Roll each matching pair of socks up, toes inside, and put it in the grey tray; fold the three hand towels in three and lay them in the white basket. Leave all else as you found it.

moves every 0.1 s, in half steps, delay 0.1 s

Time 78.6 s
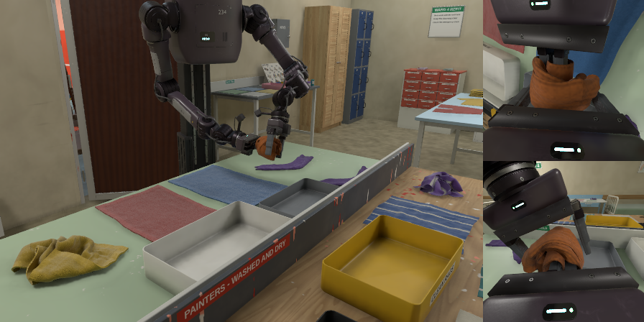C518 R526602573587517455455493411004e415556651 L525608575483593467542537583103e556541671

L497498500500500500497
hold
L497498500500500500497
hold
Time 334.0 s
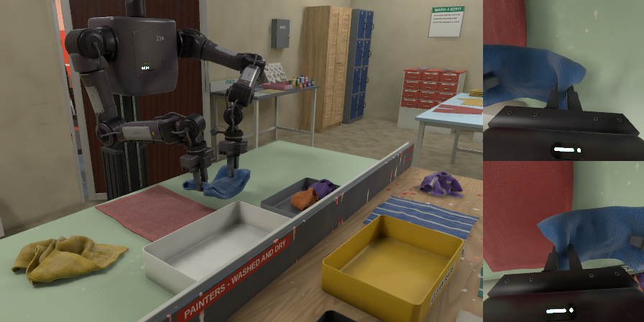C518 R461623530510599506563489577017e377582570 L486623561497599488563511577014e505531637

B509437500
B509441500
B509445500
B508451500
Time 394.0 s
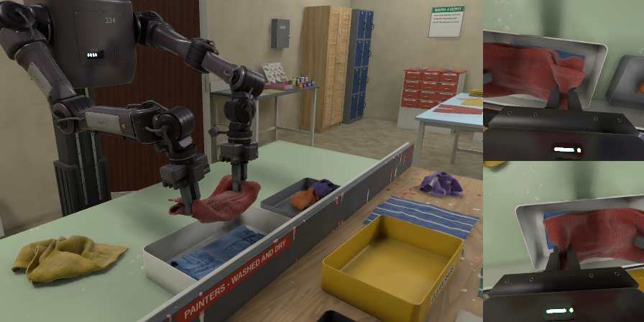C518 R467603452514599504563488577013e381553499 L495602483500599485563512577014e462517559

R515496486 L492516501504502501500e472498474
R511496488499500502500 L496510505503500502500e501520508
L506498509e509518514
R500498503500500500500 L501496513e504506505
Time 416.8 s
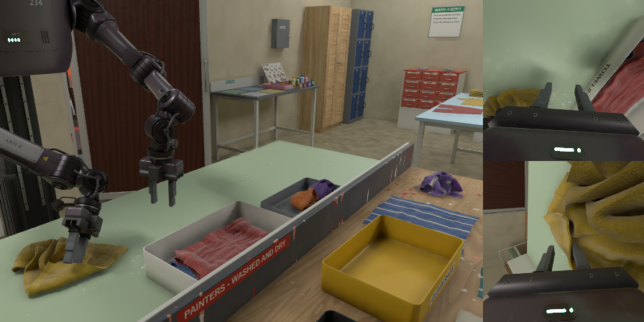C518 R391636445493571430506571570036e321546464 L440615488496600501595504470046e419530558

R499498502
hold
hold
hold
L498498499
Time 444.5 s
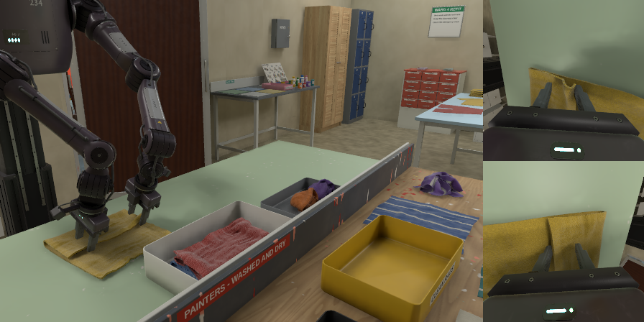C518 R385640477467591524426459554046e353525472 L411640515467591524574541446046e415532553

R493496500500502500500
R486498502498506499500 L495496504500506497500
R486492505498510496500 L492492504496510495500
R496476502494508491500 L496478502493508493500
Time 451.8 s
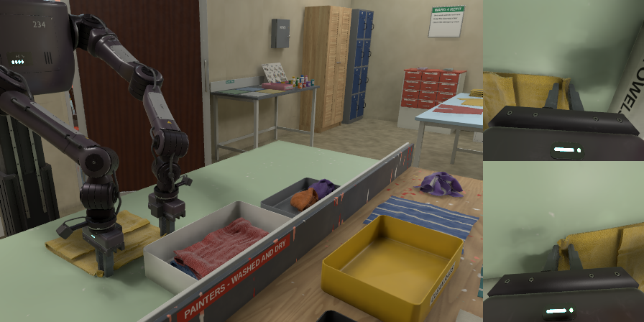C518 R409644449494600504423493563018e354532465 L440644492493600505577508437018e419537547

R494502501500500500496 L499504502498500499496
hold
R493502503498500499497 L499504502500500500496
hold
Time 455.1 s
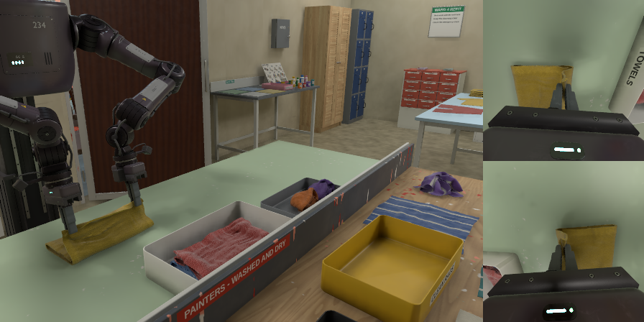C518 R383626466518597484425524561006e327517431 L414626509519597485575476439005e431536585

R472524519487500483500 L472522519487500483500
R473524517486500482500e498518506 L470522518485500484500
R472524519486500482500 L473522517485502484500
R474524518486500482500 L473524517486502482500
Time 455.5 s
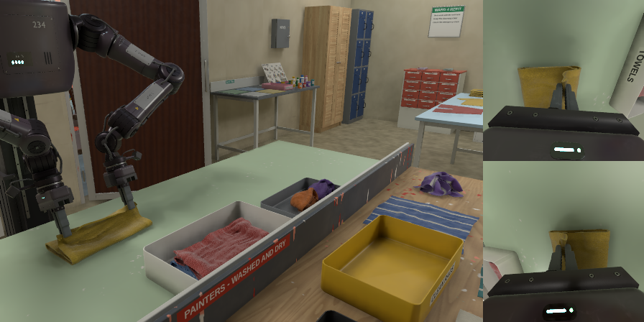C518 R377631470530592475429539558006e325522431 L408631513530592476572461442005e429538591

R474524518487500483500 L475524517486500482500
R477524515487500483500 L478522514486500485500
R479522512488500486500 L482520512488500486500
R485516507493500490500 L486516509491500489500
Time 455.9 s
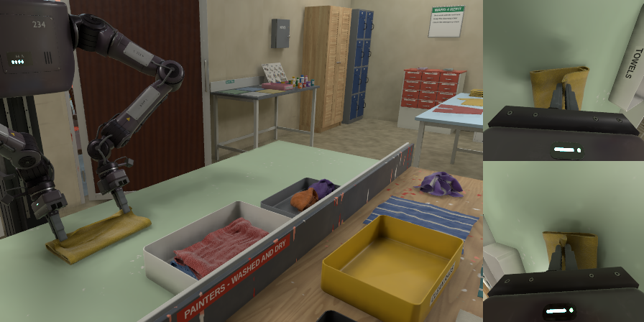C518 R372637474541585466435553554006e327526434 L403637516541585467566447446005e431535586

R491510506495500494500 L493510507495500494500
R495504504 L495504504497498498500
R496500502498500499500
hold
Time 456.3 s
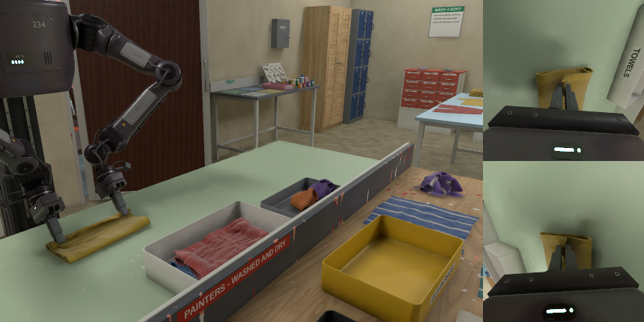C518 R370639475544582463437558552006e330528437 L402639517545582464564443449005e431535578

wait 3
R500500500 L499500502
R502500501
R502500501 L500500500
hold
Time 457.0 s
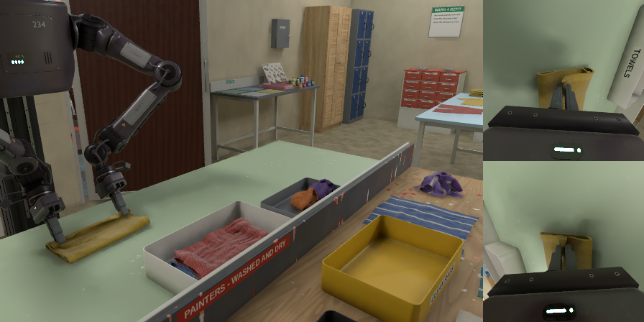C518 R370639475544582463437558552006e331528437 L401639518545582464564443449005e431535578

hold
R497498500500500500540 L499498502500500500540
L499498502500500500540
L499500502498500499540
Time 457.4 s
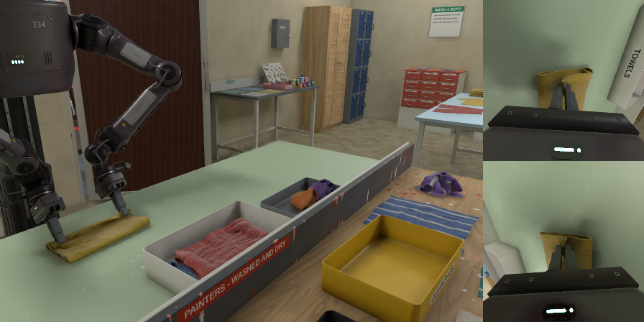C518 R371639475544582463437557552006e331528437 L402639517544582464564443449005e431535578

L499500502498500499538
hold
hold
hold
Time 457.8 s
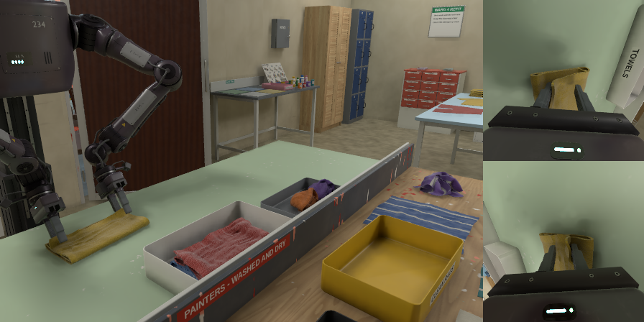C518 R371639475544582463437558552037e330528437 L402639517545582464564442449045e432534577

R499500502
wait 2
L496502502502502501500
R501496498503500502500 L497498500503502502500
R502490497506500505500 L500494500505502506500
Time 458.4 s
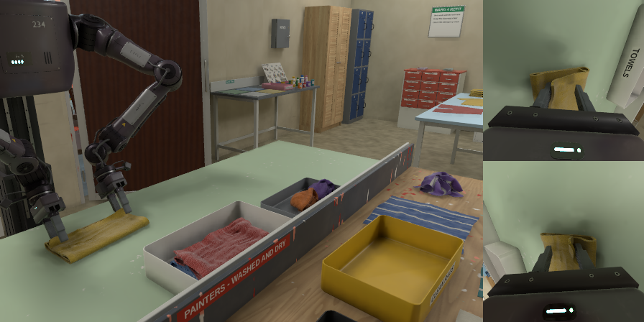C518 R371638475544582463437557552046e330528437 L402638517544582464564443448046e432534578

R495478504507500507500 L494482505509502509500
R484468515507500510500 L483468513509500511500
R482470514510506510500e460506481 L481468513506492512500
R487474508513514507500e461512489 L487474511503486512500
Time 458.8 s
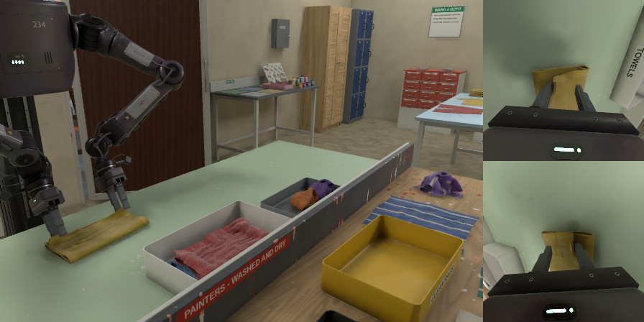C518 R369633476538587468433550555046e325527433 L400634519538587469568451445046e431535588

R496480502514522505500e462520495 L495480504502478514500
R501486498513528502500e467526501 L503484500499472514500
R502488494514532501500e472524504 L507488497498470513500
R502490494514532501500e479518502 L508488496499468512500
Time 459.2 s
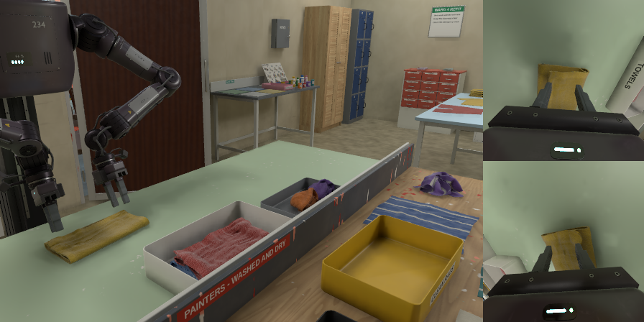C518 R368630476530591472443541571046e316531432 L399630519533591476581459458046e425542600

R504492495513530502500 L506490495499468512500
R504494495513530502500 L505494496498468513500
R502498497513532502500 L505498496498468513500
R502500497514532501500 L504498495498470513500
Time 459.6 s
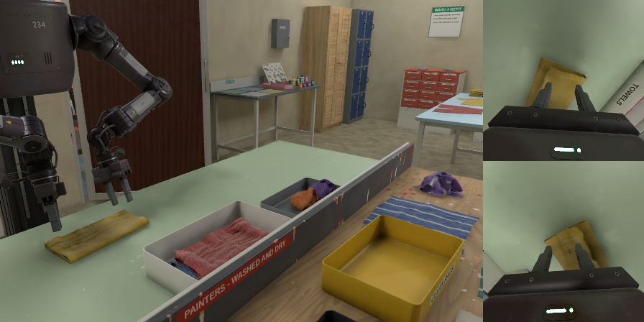C518 R369628475523594475462532587046e313535433 L401628519529594483593468480046e415552605

R504500498514532501500 L505498496498470513500e458536489
R502500497513530502500 L505500496499468512500
R504500498513530502500 L504500495499468512500
R504500498513530499500 L502500497498470513500
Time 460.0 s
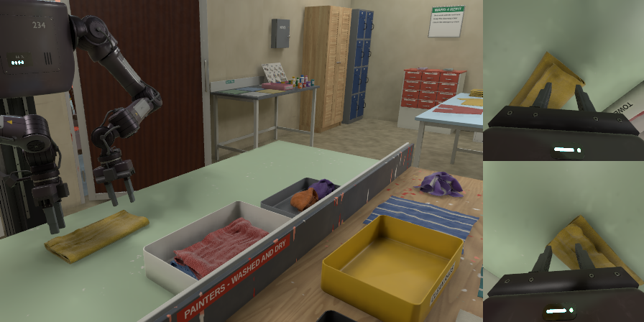C518 R370628474516597481484522596046e311538433 L402629518523597488597478503046e405560603

R503500500513530499500 L502500497498470513500
R501500498513532502500 L502500497499468514500
R502502497513532502500e500500500 L501502498499468514500e478516472
R504502498514530501500 L502502497499470512500e522494476
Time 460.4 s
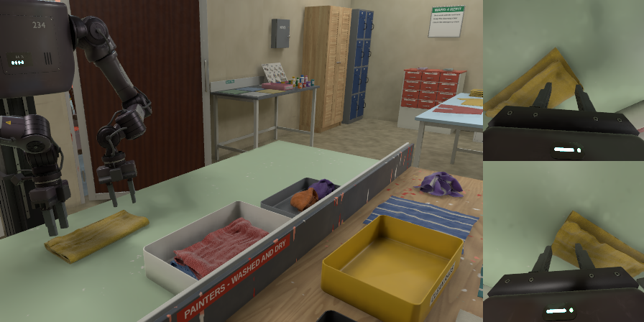C518 R371629473511599488508512599046e310539434 L403629517514599491596489527046e396566599

R504502498514530501500 L504502495499470512500e557474479
R506502499513530502500 L505502496499468514500e553474484
R506502499513530502500 L504504498499468514500e533484489
R504502501514532501500 L501504498498470513500e520490492
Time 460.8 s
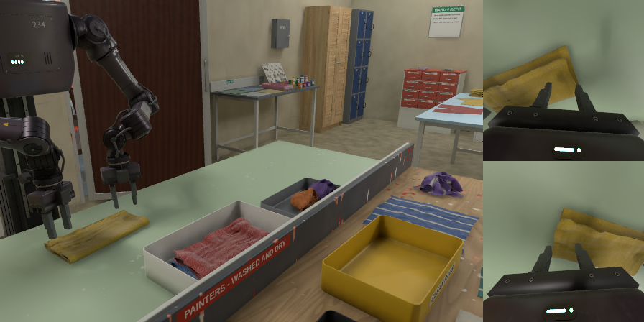C518 R373629473508600496530501595046e309539434 L404630516506600493587498549046e403563595

R501504498514532501500 L501502498498470513500e519488494
R502506497514530501500 L501502496498470513500e521486495
R506504499512528501500 L502504494498472513500e521486495
R503506500510524503500 L502506497499474512500e520488497
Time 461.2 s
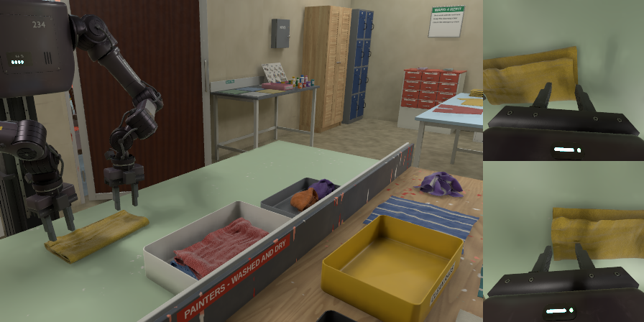C518 R374631472507600505552492585046e306540434 L405631515497600492573507568046e408560595

R503504500509518501500 L501504498499480509500
R501502498506512499500 L501500498499488504500e511492498
L499500502500494503500
R499498502500502500500
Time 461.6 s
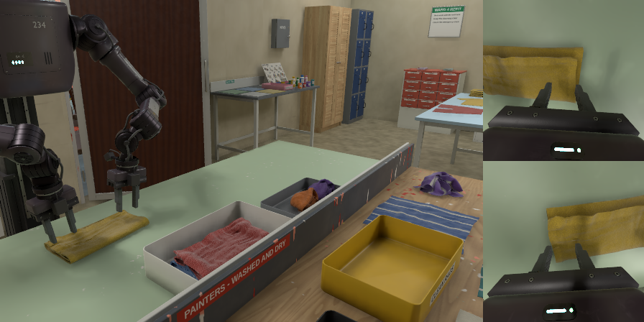C518 R375632472508599510562488577046e305541435 L405631514493599491563512576046e411558595

hold
hold
R499504502500500500526 L499502502498500499526e507496497
R499508502 L497506500e511492498
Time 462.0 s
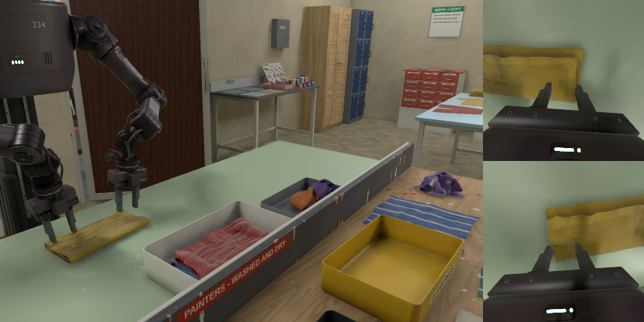C518 R375632472507599510563488577046e305541435 L405632514492599491563512577046e411558595

R496512502 L499512502e510492497
R497516500 L499516502e507494497
R499518502 L499518502
R499518502 L500518503
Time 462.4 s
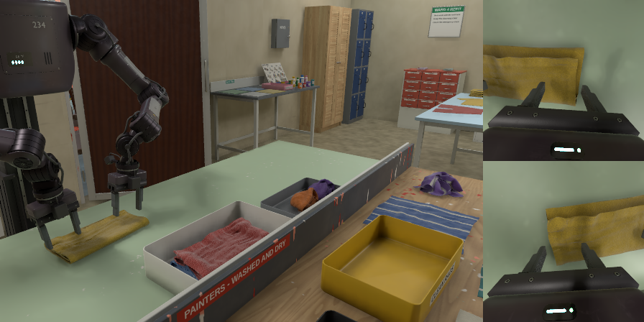C518 R374635472507599510563488577072e305542435 L405635514493599490563512577072e413556595

R499520502 L499520502
R499520502498500499500 L499520502
R498520503 L499520502
R496520502 L499518502
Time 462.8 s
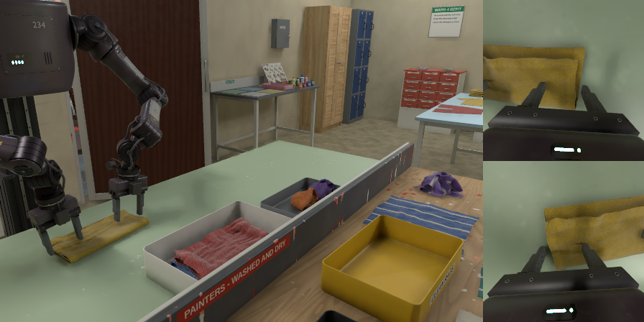C518 R375639472508599509563488577072e305544437 L406640514493599491563512577072e412557595

R499516502 L499516502
R499514502 L499516502
R499510502 L499512502
R499506502 L499506502
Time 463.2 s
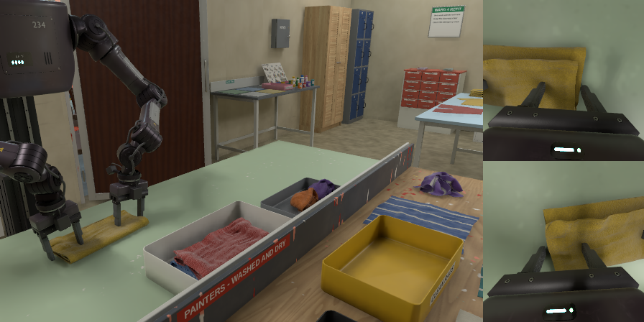C518 R375643472508599509563488577072e306545438 L406643514493599490563512577072e411557595

R497504500
hold
hold
R500504503500500500495 L497504500500500500495
R502504504 L496504499
